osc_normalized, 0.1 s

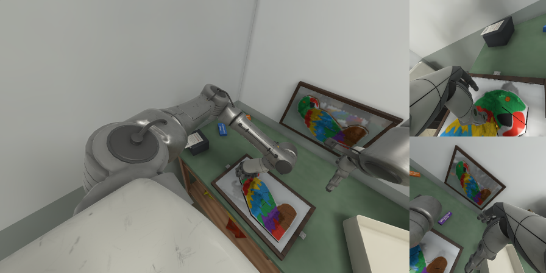R 561 -24 305, 0 0 -100, 100 0 0, 104, tips 9 -10 133, 25 112 135, 7 113 135, -11 113 131. L 488 205 55, 0 0 -100, 74 -68 0, 36, tips 13 -15 134, 17 -87 135, 7 -47 80, -11 -44 71. Base. Head 50 47. Camera 108 62 719, 44 52 -73, 77 -64 0

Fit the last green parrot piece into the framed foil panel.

[0.003, -0.002, -0.001, 0.000, 0.000, 0.000, -1.00, 0.000, 0.000, 0.000, 0.000, 0.000, 0.000, 0.000, 0.000, 0.000, 0.000, 0.000, 0.000, -0.025, 0.000, 0.063, 0.000, 0.001, 0.042, 0.21, -0.003, 0.019, 0.000, 0.000, -0.018, 0.000, 0.000, 0.000, 0.000, 0.000, 0.000, 0.000, 0.000, 0.000, 0.000, 0.000, 0.000]
